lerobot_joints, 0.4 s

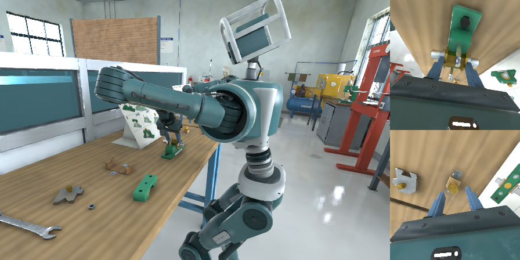R joints 110 57 -117 101 -81 78 -93, 463 -303 79, 1 0 -100, 72 69 1, 49. L joints 107 37 -115 126 92 -42 1, 354 20 79, 5 -49 -87, 99 10 0, 51. Torso joints 355. Base. Camera -109 756 412, 41 -86 -31, -89 -44 6
{"right_j1.pos": 109.8, "right_j2.pos": 57.1, "right_j3.pos": -116.7, "right_j4.pos": 101.0, "right_j5.pos": -81.4, "right_j6.pos": 78.2, "right_j7.pos": -93.4, "right_grip.pos": 45, "left_j1.pos": 107.0, "left_j2.pos": 37.2, "left_j3.pos": -114.5, "left_j4.pos": 125.6, "left_j5.pos": 92.4, "left_j6.pos": -41.7, "left_j7.pos": 1.3, "left_grip.pos": 46, "t1.pos": 355.0, "forward.pos": 0.0, "left.pos": 0.0, "turn_left.pos": 0.0}

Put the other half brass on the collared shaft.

{"right_j1.pos": 109.8, "right_j2.pos": 57.1, "right_j3.pos": -116.7, "right_j4.pos": 101.0, "right_j5.pos": -81.4, "right_j6.pos": 78.2, "right_j7.pos": -93.4, "right_grip.pos": 45, "left_j1.pos": 106.9, "left_j2.pos": 37.1, "left_j3.pos": -114.8, "left_j4.pos": 125.7, "left_j5.pos": 91.5, "left_j6.pos": -41.4, "left_j7.pos": 2.3, "left_grip.pos": 60, "t1.pos": 354.8, "forward.pos": 0.0, "left.pos": 0.0, "turn_left.pos": 0.0}
